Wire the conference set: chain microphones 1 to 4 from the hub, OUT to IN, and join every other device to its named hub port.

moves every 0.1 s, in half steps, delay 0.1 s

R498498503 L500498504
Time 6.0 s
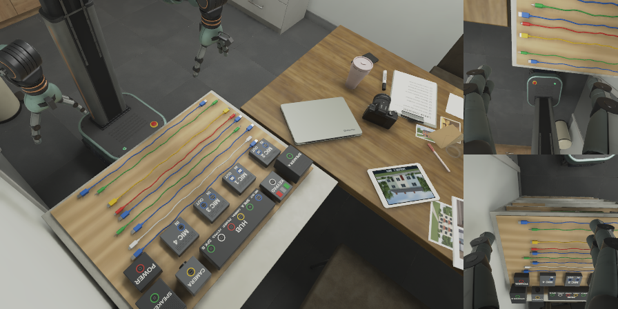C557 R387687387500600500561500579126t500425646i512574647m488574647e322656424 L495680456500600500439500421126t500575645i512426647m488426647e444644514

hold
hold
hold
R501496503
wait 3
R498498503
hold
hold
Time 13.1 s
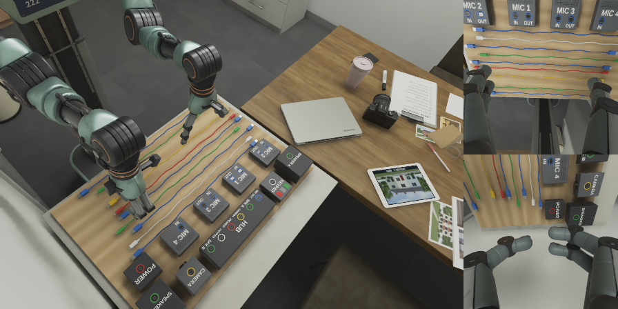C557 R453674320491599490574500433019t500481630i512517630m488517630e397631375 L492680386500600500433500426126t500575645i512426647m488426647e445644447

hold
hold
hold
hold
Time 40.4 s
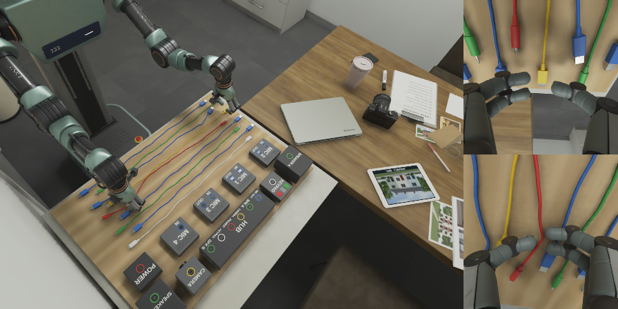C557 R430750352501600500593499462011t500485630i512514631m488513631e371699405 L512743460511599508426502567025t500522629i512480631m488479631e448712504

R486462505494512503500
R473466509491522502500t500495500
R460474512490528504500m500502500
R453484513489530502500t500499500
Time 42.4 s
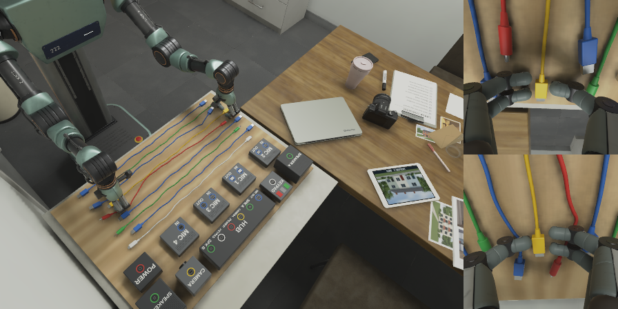C557 R418752353496600496574500433019t500481629i512517631m488517630e364712409 L512752461504600505426500567020t500519629i512482630m488482630e449714506

Rt500511494i500491496m500490496 Lm500505500
R499500501t500510495i500492496 Lt500497500i500504500m500505500
Ri500493497m500491496 Lt500502500i500504501m500501500
Rt500510495 Li500504501
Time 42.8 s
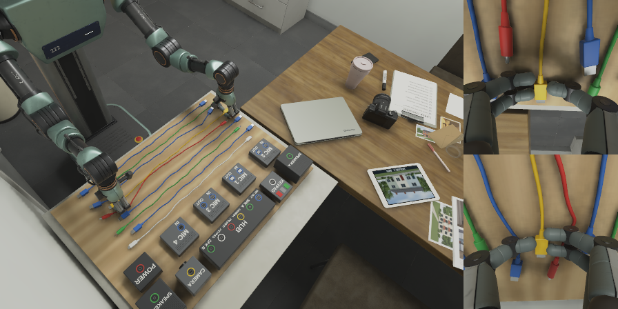C557 R419753353496600496574500433009t500486627i512511628m488514629e364711409 L512753461505600504426500567013t500516629i512487630m488486631e449714507

Ri500493497m500490496 Li500504500
Rt500510495 L499502501i500505500
Rm500489496 Li500505500m500499500
Lt500497499i500501500m500502499
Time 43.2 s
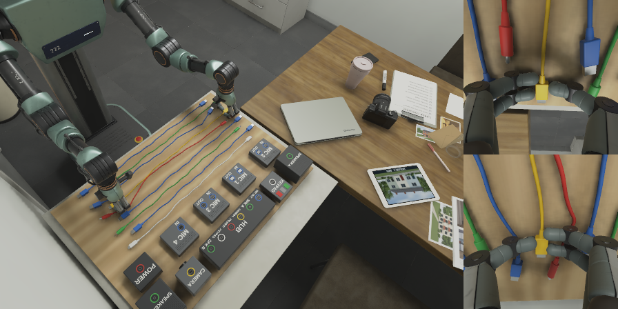C557 R419753353496600495574500433009t500487628i512511629m488514629e364711409 L512753461505600504426501567013t500518629i512490630m488486631e449714507

Lt500492497i500503498m500506497
Lt500488494i500507496m500510495
Lt500488493i500509495m500509495
Rt500511494i500492497 Lt500488493m500510495
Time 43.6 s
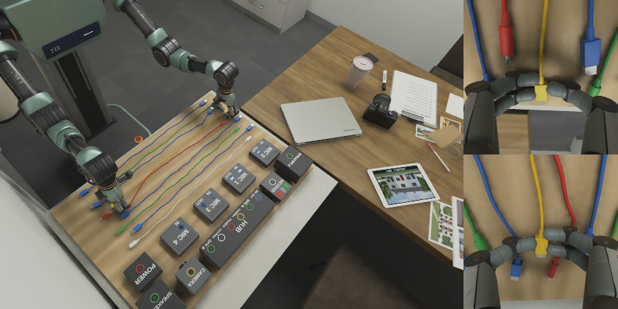C557 R419753353496600495574500433009t500487628i512511629m488514630e364711409 L512753461505600504426500567009t500515628i512491629m488487630e449714507

hold
Li500509496
hold
hold
R500480503 L497478500
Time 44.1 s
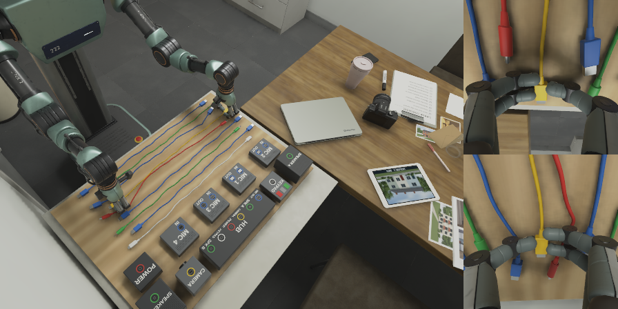C557 R419753353496600495574500433008t500487628i512510629m488514630e364711409 L512753461505600504426500567008t500515629i512491629m488487630e449714507

R501456504500502497500 L494454497497498500500
R505432506493514490500 L493432493491488490500
R507426510487528482500i500492496m500488495 L492426491481474479500
R512424510483540472500 L492422485476460476500
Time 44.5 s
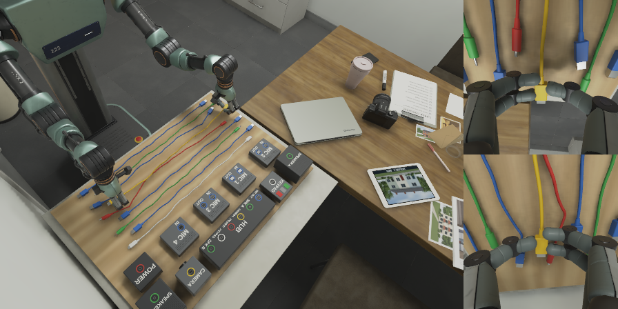C557 R420743353500600493570495429008t500487629i512510629m488514630e365711409 L512744460509600501422506562008t500515629i512491629m488487630e449713506

R514426506483548467500 L494424481471450477500
R518430502483552461500 L498426474466446480500
R521436500485552460500t500512493m500488494 L498434472460446480500
R526440496488550457500 L504438469457448482500
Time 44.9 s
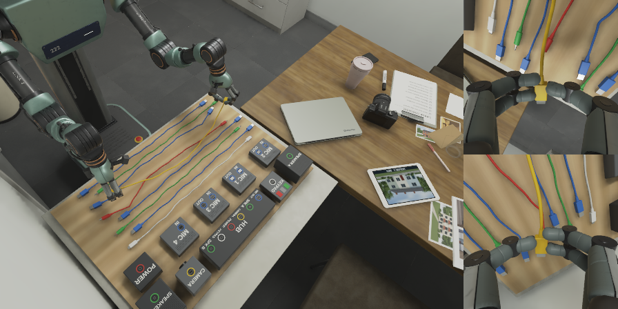C557 R424729354519596478538472412008t500486629i512510629m488514631e363715412 L512729455527595485409530528008t500515629i512491629m488487630e446717507

R529442493491548454500 L507442466455452484500
R533444489494548452500 L512444459452452486500
R536446486497546449500 L513446455450454489500
R542448481498544448500 L519448450447458492500
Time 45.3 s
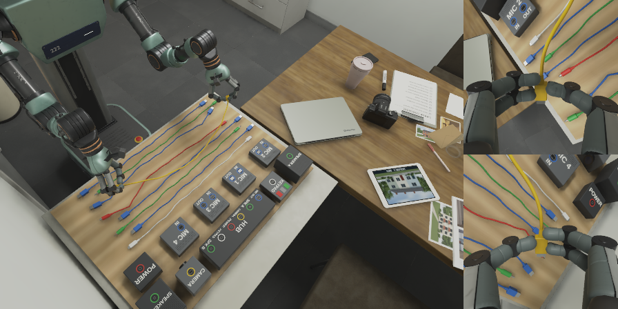C557 R431717352538585463496461408008t500486629i512510629m488514631e363718415 L514717447545584469411542485008t500515629i512492629m488487630e443719506

R548450475500542446500 L527448443444460495500
R558450466504538445500 L534448434441462497500
R566450456505536444500 L542450424439466499500
R578448443505532444500 L552452409441470500500
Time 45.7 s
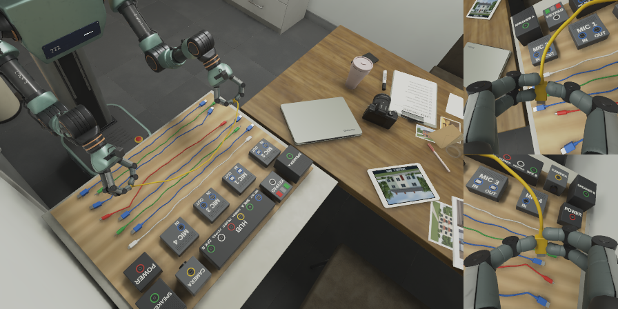C557 R442707346555568451457472414008t500486629i512510629m488514631e364718416 L521706434558567453421531446008t500515629i512492629m488487630e441719503

R587452435504528445500 L561454401445474502500
R587458432504522453500 L564460404453482502500
R578468437503514465500 L559468414463488501500
R562474449501508477500 L548476431476494500500
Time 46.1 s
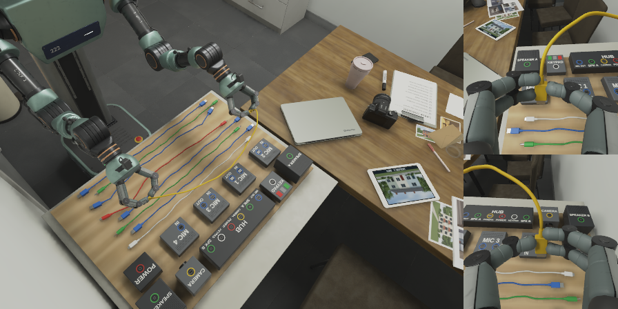C557 R460698332565549442436494423008t500486629i512510629m488514631e369710412 L533698414566549443431507428008t500515629i512492629m488487630e444710496

R543484464501506486500 L533484451486496499500
R521490481 L517492477493500498500
hold
L500498503
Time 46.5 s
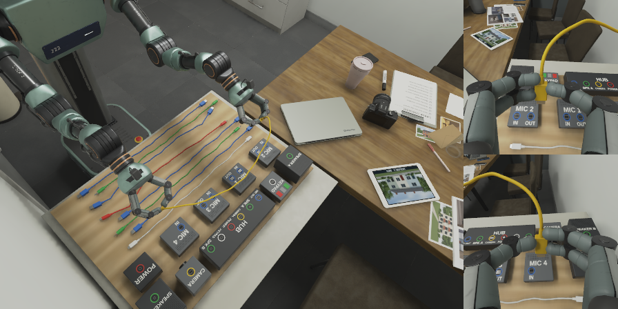C557 R468695325567544440433500426008t500486629i512510629m488514631e373700408 L540695405567543440433500426008t500515629i512492629m488487630e447700492

R497498503499500499500
hold
hold
hold
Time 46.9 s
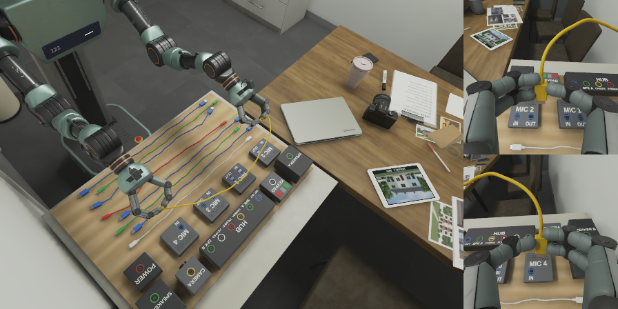C557 R468695325567543440433500426008t500486629i512510629m488514631e373701409 L540695405567543440433500426008t500515629i512492629m488487630e447700492

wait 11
B501499500
B506495502
B516488504
B528480507
B539472510
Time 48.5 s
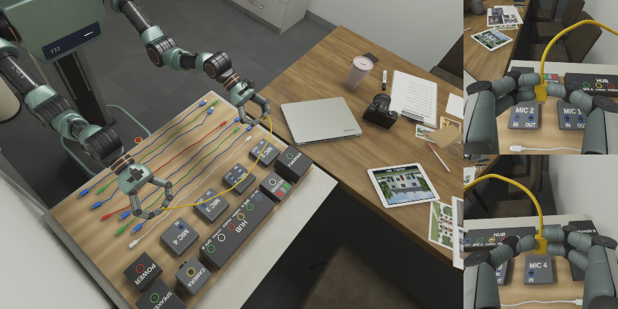C557 R469694324567543440433500425008t500486629i512510629m488514631e374700406 L541695404567543440433500426008t500515629i512492629m488487630e448700489

B548466512
B552462513
B554461513
B552462513
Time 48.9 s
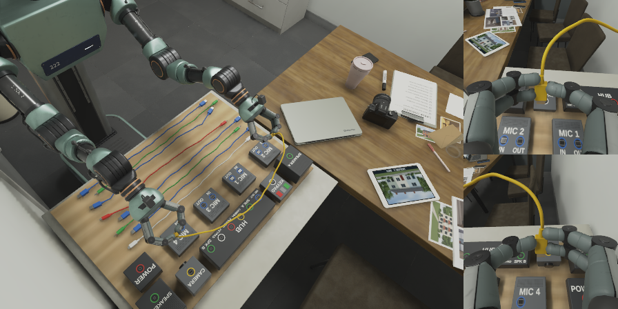C557 R480695305569543442436500423008t500486629i512510629m488514631e382700385 L549695388569543442436500424008t500515629i512492629m488487630e454700471

B549465513
B543469512
B535475509
B526481506
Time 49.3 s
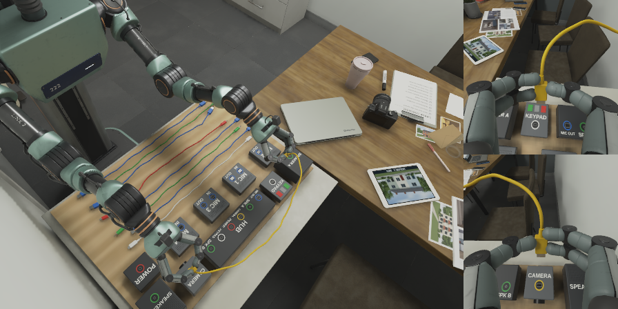C557 R493696285571543445439500421008t500486629i512510629m488514631e392701362 L559696370571543445438500421008t500515629i512492629m488487630e460701450

B514490503
hold
hold
L498496507
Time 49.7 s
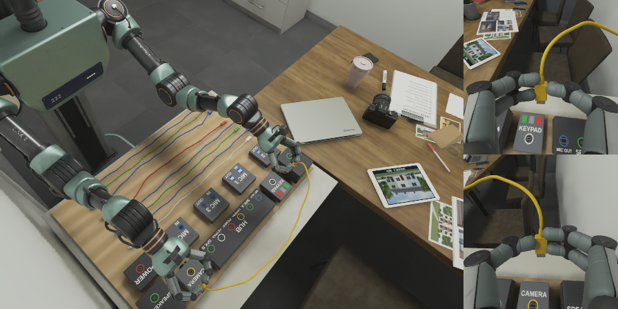C557 R498696278572543446440501420008t500486629i512510629m488514631e395701354 L562695364572543446439500420008t500515629i512492629m488487630e463701443

hold
hold
hold
hold
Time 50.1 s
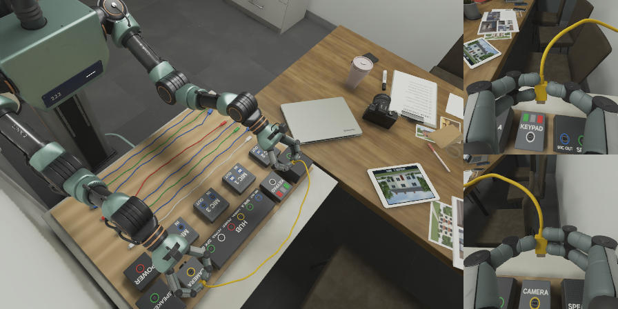C557 R498695279572543446440500420008t500486629i512510629m488514631e395700354 L562695365572543445439500420008t500515629i512492629m488487630e463700443

hold
hold
hold
hold
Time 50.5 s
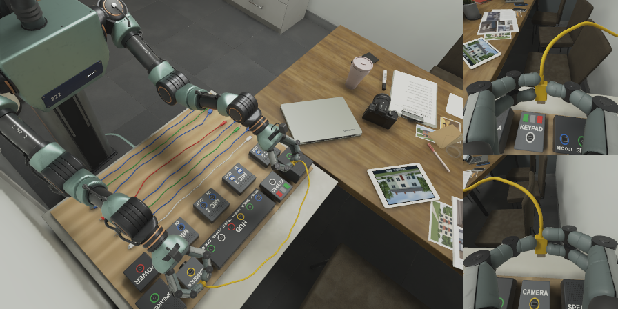C557 R497695279572543446440500420008t500486629i512510629m488514631e395701354 L562695365572543445439500420008t500515629i512492629m488487630e463700443

hold
hold
hold
hold
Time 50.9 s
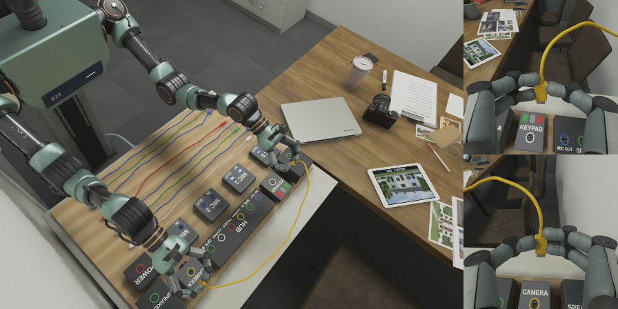C557 R497695279572543446440500420008t500486629i512510629m488513631e395701354 L562695365572543445439500420008t500515629i512492629m488487630e463700443

hold
hold
hold
hold
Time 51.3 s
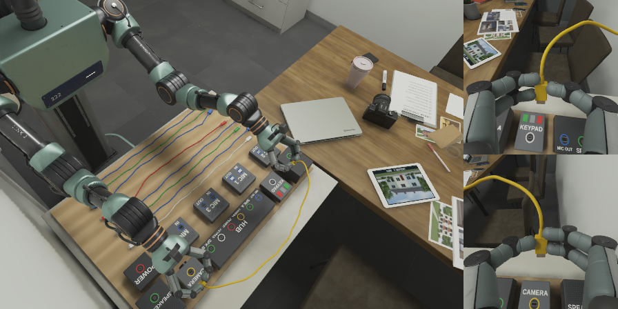C557 R497695279572543446440500420008t500486629i512510629m488513631e395701354 L562695365572543445439500420008t500515629i512492629m488487630e463700443

hold
hold
hold
R492520526494510489500
R486548551486518478500
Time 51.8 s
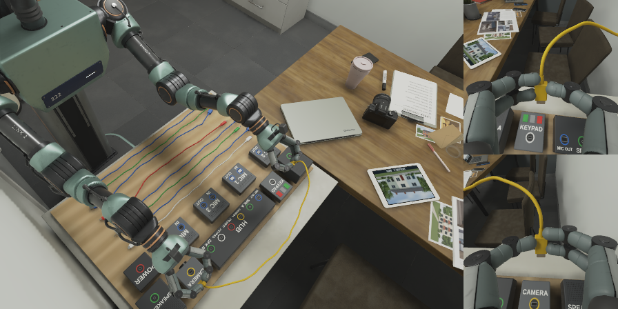C557 R497695279572543445439500421008t500486629i512510629m488513631e395701354 L562695365572543445439500420008t500515629i512492629m488487630e463700443

R473584566477522467500
R463596561469520463500
R461608550468510472500
R468598537469498483500
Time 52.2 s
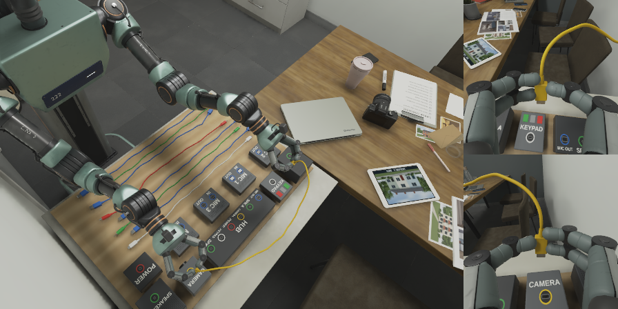C557 R492711291570517430429502430008t500486629i512510629m488513631e388721371 L562695365572543445439500420008t500515629i512492629m488487630e463700443

R477588523475492494500
R487570513483490501500
R494538505491494502500
hold
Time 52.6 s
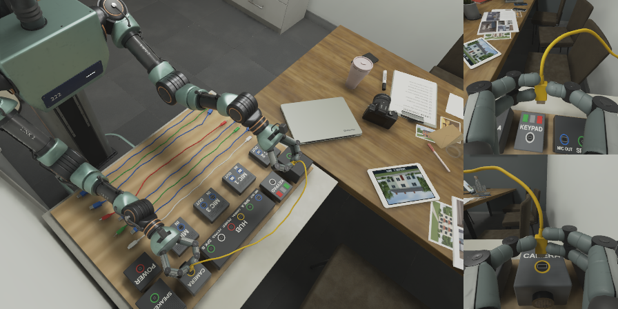C557 R488728295574503433433494426008t500486629i512510629m488513631e378732378 L562695365572543445439500420008t500515629i512492629m488487630e463700443

hold
R497496500
hold
hold
